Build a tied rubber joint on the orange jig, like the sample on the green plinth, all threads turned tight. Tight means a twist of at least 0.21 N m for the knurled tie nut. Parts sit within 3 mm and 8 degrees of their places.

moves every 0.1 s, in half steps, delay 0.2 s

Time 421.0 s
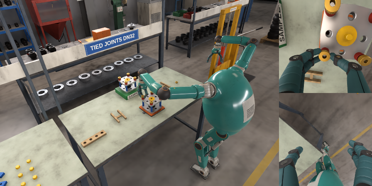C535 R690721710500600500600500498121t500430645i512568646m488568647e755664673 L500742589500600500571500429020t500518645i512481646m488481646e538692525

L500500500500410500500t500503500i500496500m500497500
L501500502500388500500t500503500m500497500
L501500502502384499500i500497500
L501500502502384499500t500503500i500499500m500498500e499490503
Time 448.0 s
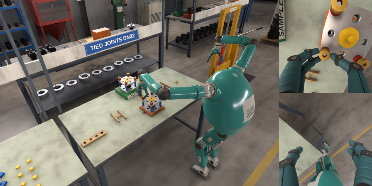C535 R690721710500600500600500498121t500430645i512568646m488568647e755664673 L500742589500600500578500437026t500521645i512475647m488482646e538692524

Li500501500m500498501
L500500500500482500500m500501500
L500500500500450500500
L500500500500426500500m500501500
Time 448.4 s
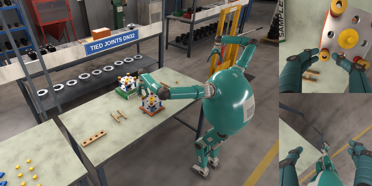C535 R690721710500600500600500498121t500430645i512568646m488568647e755664673 L500742589500600500578500437034t500525645i512475646m488474646e538692525

L500500500500418500500e499494503
L501500502500436500500
L500500500502468499500
hold
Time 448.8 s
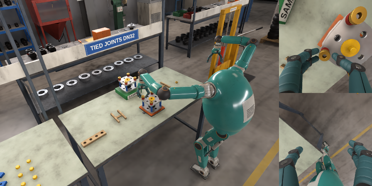C535 R690721710500600500600500498121t500430645i512568646m488568647e755664673 L500742589500600500598500480033t500525645i512475647m488475646e538692525

hold
L500500500t500493501i500509500m500508500
Lt500498500i500503500m500502500
Lt500486496i500511497m500511497
